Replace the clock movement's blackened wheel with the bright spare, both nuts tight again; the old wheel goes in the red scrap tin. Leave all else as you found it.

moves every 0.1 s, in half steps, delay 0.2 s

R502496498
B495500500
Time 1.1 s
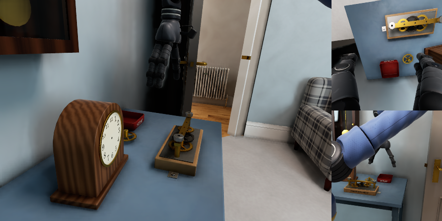C518 R503527420501600500458500409152t500408677i515590678m485590678e594409474

B483500500
R504496496 B471500500
R507492493 B469500500
B478500500
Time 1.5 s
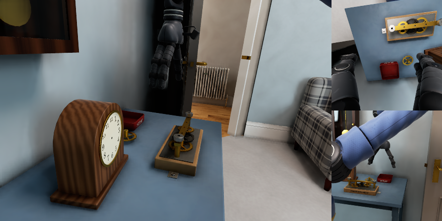C518 R507527419501600499458500409152t500408677i515590678m485590678e597409473

hold
hold
hold
hold
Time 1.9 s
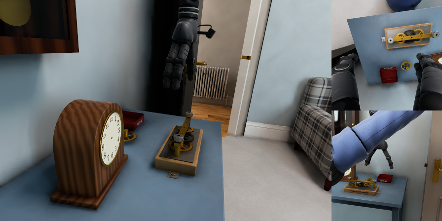C518 R515526415500600500458500409152t500408677i515590678m485590678e605410469

hold
hold
hold
hold
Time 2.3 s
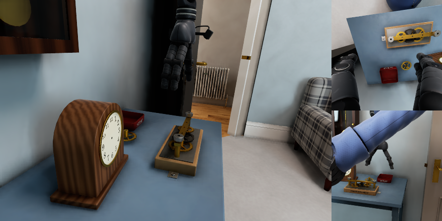C518 R515527415500600500458500409152t500408677i515590678m485590678e605409469

hold
hold
hold
hold
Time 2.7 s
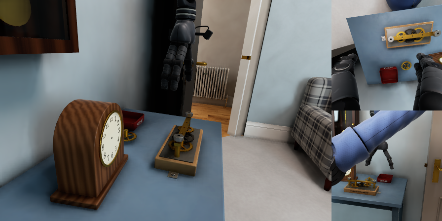C518 R514527415501600499458500409152t500408677i515590678m485590678e605410469

hold
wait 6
R500502484500502500500t500507500i500493500m500493500
R501504470500504500500t500512500i500488500m500488500
R500506466500508500500t500511500i500489500m500489500
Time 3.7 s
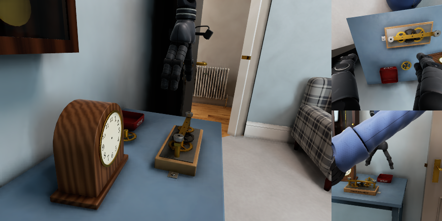C518 R515527415501600499458500409152t500408677i515590678m485590678e605410469

R500506466500512500500t500509499i500490499m500490499
R498506466500514500500t500507499i500490499m500490499
R498506466500514500500t500506500i500489500m500489500
R500506468500516500500t500506500i500488500m500488500e483502494
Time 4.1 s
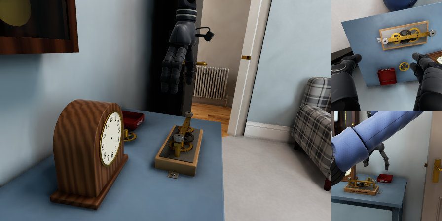C518 R514529409501600500453500412133t500421677i515577678m485577678e601410468

R500506468500516500500t500507500i500488500m500488500
R500506466500516500500t500508500i500488500m500488500
R500506466500516502500t500508500i500488500m500488500
R500506466500516502500t500508500i500488500m500488500
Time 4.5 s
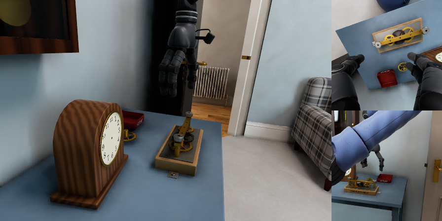C518 R514530402501600500442500418111t500429677i515563678m485563678e596410465

R500506468500516500500t500509500i500488496m500488496
R498506466498516500500t500509500i500488490m500488490
R498506466498516500500t500510500i500487484m500487484e483504492
R500506466500516500500t500509500i500488486m500488486
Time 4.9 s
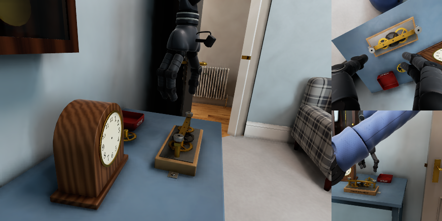C518 R514532395500600500433500426087t500439677i515548677m485548677e591411464

R500504466500514500500t500511494i500490492m500490492
R500506468500514500500t500512489i500497497m500497497
R501506470500516500500t500512485i500497499m500497499
R500506468500516500500t500513487
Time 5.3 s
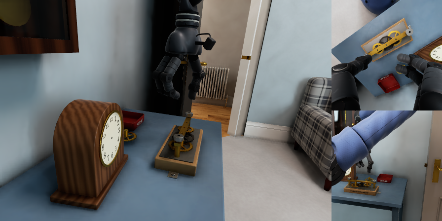C518 R513534388500600500425500434059t500451676i515532661m485532661e587411461

R498504466500516500500t500509494i500499500m500499500
R498506466500516502500t500501503i500495498m500495498
R500506466500516502500t500494504i500499500m500499500
R500506468500516500500t500499498e481504488
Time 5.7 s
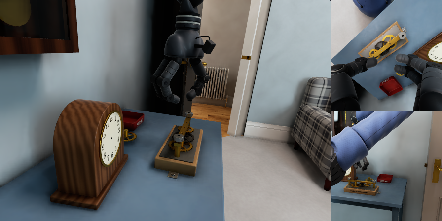C518 R513536382500600500417500444040t500467660i515530660m485530660e581412458

R500506466500516500500t500503495e478504486
R500506466500516500500e479506488
R500506466500516500500m500501500e479508490
R498508468498516500500t500502500e479510490
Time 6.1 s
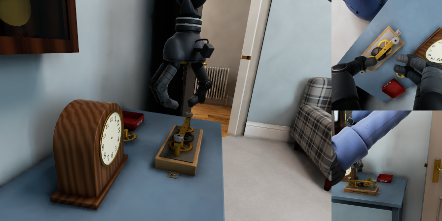C518 R513538375500600500411500455040t500466660i515528660m485528660e576412454

R498508468498516500500
R501512470500516500500
R501516472500514500500
R499520476500514500500
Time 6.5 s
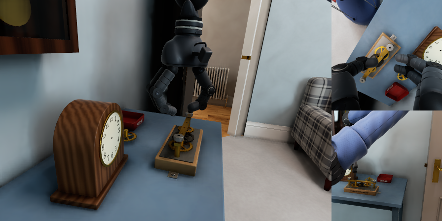C518 R512540368500600500406500466038t500469659i515528660m485529660e571413451

R500524480500512500500
R500528486500508502500
R501526492500504502500
R502516496500502500500
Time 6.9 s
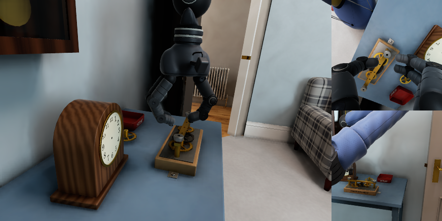C518 R512545363500600500403500476037t500469659i515528660m485529660e566417448

hold
hold
hold
hold
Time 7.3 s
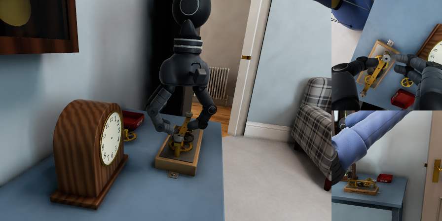C518 R512549362500600500402500479037t500469659i515528660m485529660e563420448

hold
R502496496
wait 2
R502496498
hold
R502500498500502500500
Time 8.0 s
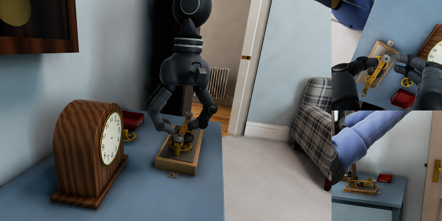C518 R512548362500600500402500479037t500469659i515528660m485529660e564419448

R502516498500510500500t500503499i500498499m500498499e494512503
R504530500500518500500t500503500i500497500m500497500e490520503
R504532498500514500500t500510500i500495500m500490500
R502524498t500504500m500496500
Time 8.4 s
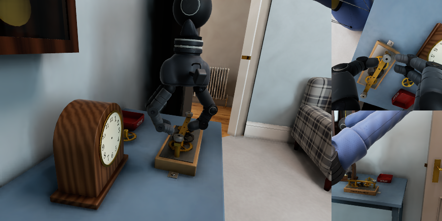C518 R512550362500600500402500482037t500470659i515528660m485529660e563420448

Rt500503500i500495500m500495500
Rt500501500i500495500m500496500
R502498496t500502500i500495500m500495500
Rt500503500i500495500m500495500
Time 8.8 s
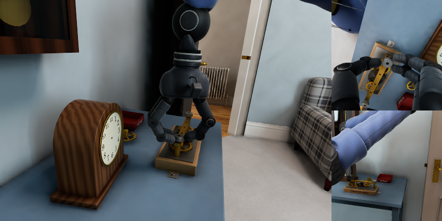C518 R513555362500600500401500488024t500476659i515523660m485523660e561424449

Rt500504500i500495500m500495500
Rt500504500i500495500m500495500
Rt500504500i500495500m500501500
Rt500499500i500495500
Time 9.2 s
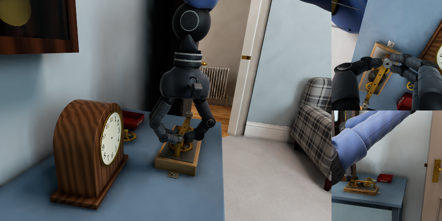C518 R513555362500600500401500488016t500479659i515517660m485517660e561424448

Rt500500499i500499500m500499499
Rt500505497i500497498m500493498
Rt500510495i500494496m500490496
hold
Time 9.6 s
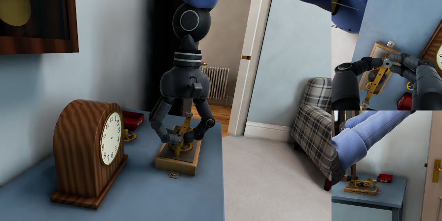C518 R513555362500600500401500488014t500480659i515514660m485517660e561424449

Rt500509496i500493497
Rm500491497
Rt500509495i500493497m500491496
hold
Rt500510495
R500496498500494500500i500493496m500491496
R500496498500460500500t500510494i500492496m500490495
R500496498502424500500t500511494e504486498
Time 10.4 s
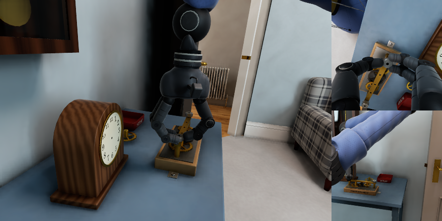C518 R513555362500600500401500488010t500482658i515513660m485515660e561424449

R500496498502406500500t500512493i500491495m500489495
R500496498502404500500t500513493e503484494
R498496498500404500500
R498496498500404500500e503486490
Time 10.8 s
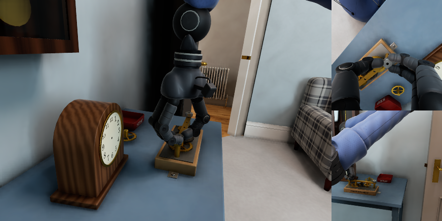C518 R513555363500600500418500443009t500482659i515512659m485515660e561421447

R498496498502404500500
R498496496502404500500e501484490
R498496496500402498500
R498496496500404500500e503484488
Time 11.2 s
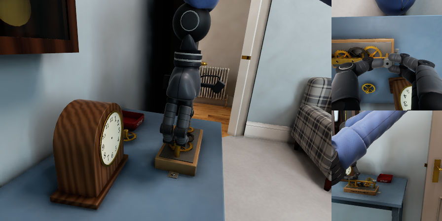C518 R513555363500600500476500403009t500482659i515512659m485514660e562418445

R497496494502404500500
R497496494502404500500e498484484
R497496492500404500500
R497496492500404500500e500484486
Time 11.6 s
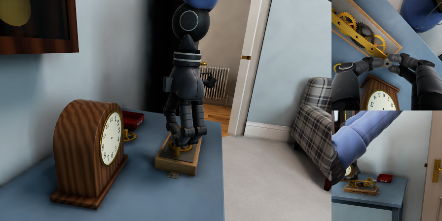C518 R512555363500600500547500412009t500482659i515512659m485514660e562414443

R499496492502404500500e500480482
R499496492502404500500e500482482
R499496492502402500500e500484484
R501496490500404500500e500484484
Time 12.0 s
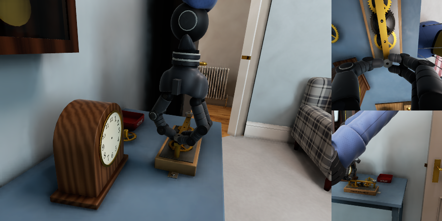C518 R512555363500600500594500465009t500482659i515512659m485514660e563410439

R501496490500404500500e500484486
R501496492502406500500e498484482
R503496492502404500500e500484484
R503496492500402500500e502484484
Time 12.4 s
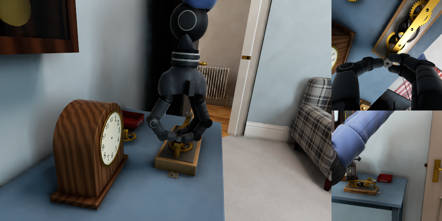C518 R512555363500600500593500538009t500482659i515513660m485514660e563405436

R503496492500404500500e502482484
R505496493500404502500e504482485
R505496493500404502500
R506496495502404500500
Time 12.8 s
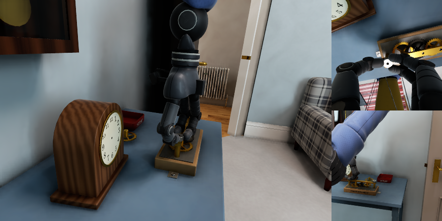C518 R512555362500600500544500590009t500483658i515513660m485515660e564401432

R506496495502404500500e502484480
R504496496500404500500
R504496496500404500500e502484484
R504496498500404500500
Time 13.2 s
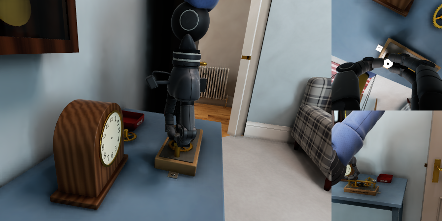C518 R512555362500600500473500596009t500483658i515513660m485515660e564397428

R504496498502416500500t500508496i500493497m500492496e502486484
R502496498500452500500t500502499i500498499m500498499
R502496496500496500500t500499500i500501500m500501500e498514516
R502498496500546500500t500498500i500502500m500502500e491542545
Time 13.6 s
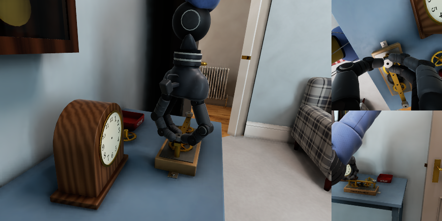C518 R513555362500600500418500557009t500483659i515513660m485515660e565393424

R500498496500582500500t500497499i500503499m500503499
R500498498500596500500t500495500i500507499m500504499
R500498496500598500500t500494500i500508500m500505499e496522521
R500498496500598500500t500497500i500508500
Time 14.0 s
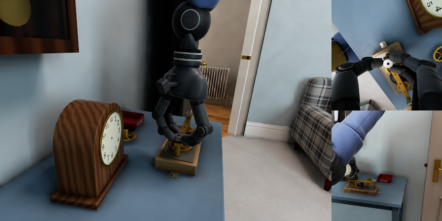C518 R513555362500600500435500576015t500480659i515515660m485519661e564399430

R500498496500596502500i500503501m500501500
R500498500500596502500t500501500e496522519
R500498500500598500500i500499500
R500498498500596500500e496520517
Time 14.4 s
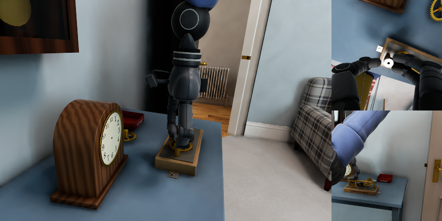C518 R512555362500600500503500600026t500475659i515523660m485523660e564403434

R500498498500596500500
R500498498500596500500e496522519
R500498498500598500500
R500498500500596500500e498520516
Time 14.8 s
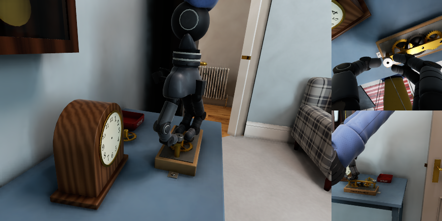C518 R512555362500600500570500572024t500476659i515523660m485522660e563407437

R500498500500598500500
R500498498500596502500e498520516
R502498498500596500500
R502498498500596500500e500520516
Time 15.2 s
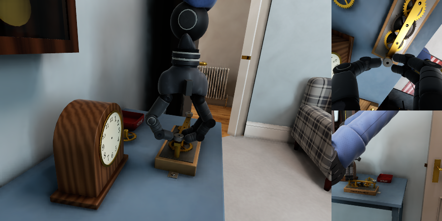C518 R512555362500600500600500506024t500476659i515523660m485522660e563412441

R502498500500596500500
R502498500500596500500e498520514
R502498498500596500500
R502498498500598500500e498520514
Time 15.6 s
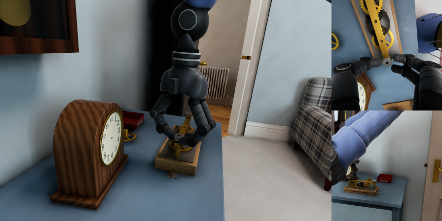C518 R512555363500600500578500438024t500476659i515523660m485522660e562416444

R502498498500596500500
R504498498500596500500e499520512
R504498498500596500500
R502498498500596500500e499518512
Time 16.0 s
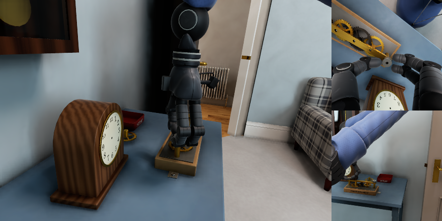C518 R512555363500600500516500401024t500476659i515523660m485522660e562420446

R502498498500594500500
R504498496500592500500
R504498496500592502500e499518510
R502498496500592502500t500505500i500495500m500495500
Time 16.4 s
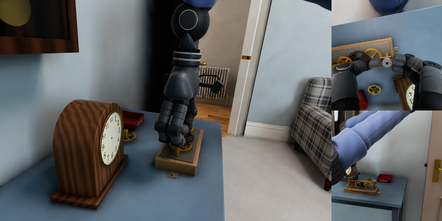C518 R513555363500600500446500416024t500476659i515523660m485522660e561423448

R502496496500592500500e497516508
R500498496500584500500i500495500m500495500
R500498498500550500500t500503500i500495500m500495500
R502498498500516500500t500498500i500495500m500495500
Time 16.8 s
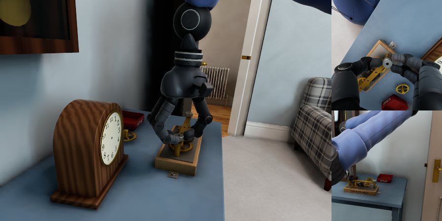C518 R513555362500600500405500470018t500479659i515520660m485519660e561426450

Ri500495500m500500499
Ri500498500m500501499
R502498498500490500500t500506497i500497498m500495497
R502498498500456500500t500510495i500494496m500491496e504492500
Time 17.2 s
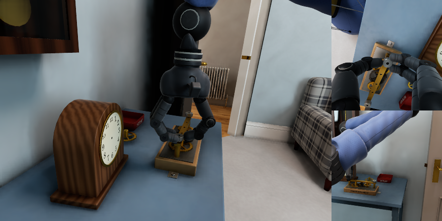C518 R513555362500600500400500492014t500479659i515515660m485517661e560428451

R500498498500424500500
R500496498502408500500t500507497m500493497e504486496
R500496498502406500500i500495498m500494498
R498496498500402500500i500496498e505484493
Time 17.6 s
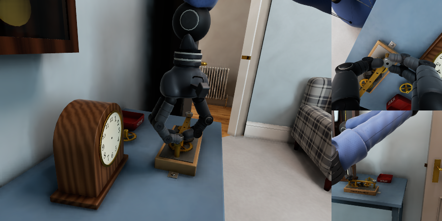C518 R513555362500600500408500462010t500481658i515513659m485515659e561426450

R498496498500402500500t500506497
R498496498500404500500m500495498e503486494
R498498496502404500500
R498498496502404500500e501486490
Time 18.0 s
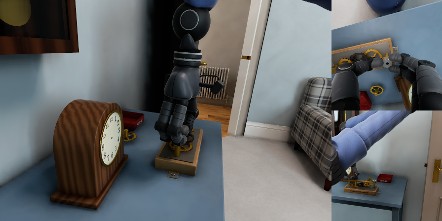C518 R513555363500600500457500410010t500481658i515513660m485515660e561423448

R498498496500404500500
R498496496500404500500e503486490
R497496494502402500500
R497498494502402500500e498484486
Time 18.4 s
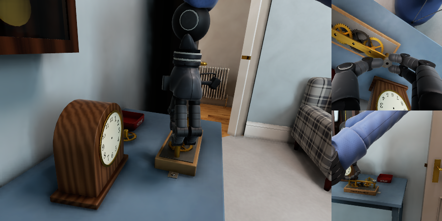C518 R512555363500600500528500404010t500481658i515513659m485514660e562419446

R497498494502404500500
R499496492502404500500e500484486
R499498492500402498500e500482486
R499498492500402498500e500484486
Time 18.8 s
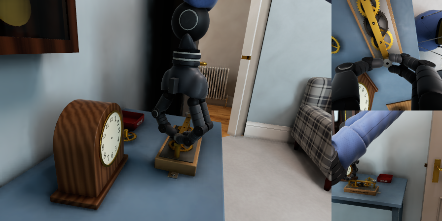C518 R512555363500600500585501447010t500481658i515513659m485514660e562415444

R499496492502404500500e501484488
R501498492502404502500e498486484
R501498492500404500500e500484486
R501498492500404500500e501484488
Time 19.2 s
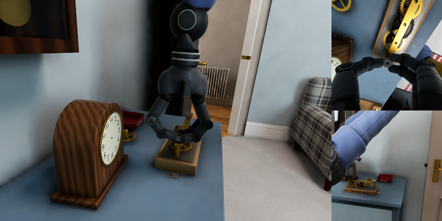C518 R512555363500600500598500518010t500482658i515514660m485515660e563411440

R503498494502402500500e500484486
R503498494502404500500
R503498494500404500500e503486488
R503498494500404500500
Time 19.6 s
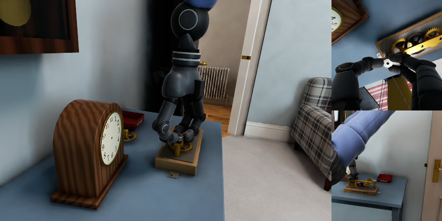C518 R512555362500600500561500580010t500482658i515514660m485515660e563406437

R504498496502402500500
R504498496502402500500e502484484
R504498496500402500500
R504498498500406500500e504484485
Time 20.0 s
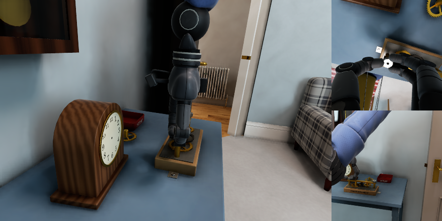C518 R512555362500600500492500600010t500482658i515514660m485515660e564403434

R504498498500402500500
R502498498502416500500t500503499i500497499m500496498
R502498498500450500500t500501500i500499500m500499500
R502498496500496500500t500499500i500501500m500501500e497514512
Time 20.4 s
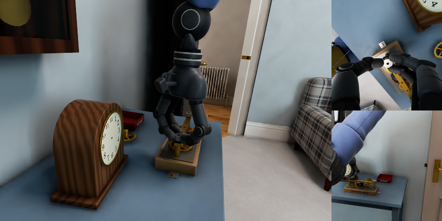C518 R513555362500600500427500569010t500482658i515514660m485515660e565398430

R502498496500548500500t500498500i500503500m500502500e490542537
R500500496500582500500t500496500i500504500m500503500
R500500498500596500500t500495500i500507500m500504499
R500498496500598500500t500495500i500507500m500504499
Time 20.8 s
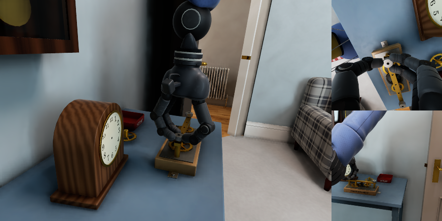C518 R513555362500600500423500564014t500481658i515515660m485518661e564401432

R500498496500598500500t500498500i500504500e496522517
R500498498500598500500
R500498498500596500500t500501500e498522516
R498498498500596502500
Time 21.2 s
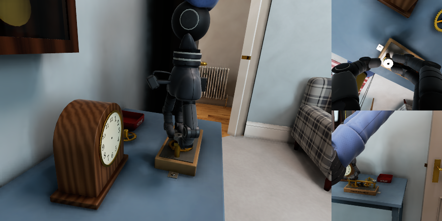C518 R512555362500600500486500599024t500475658i515522660m485522660e563407437

R498498498500598502500e496520517
R500498498500596500500
R500498498500596500500e496522515
R500498500500598500500
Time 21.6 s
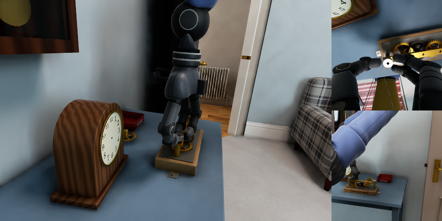C518 R512555362500600500556500583024t500476658i515522660m485523660e562411440

R500496498500596500500e500520516
R502498500500596500500
R502500498500596500500e498520514
R502498500500596500500
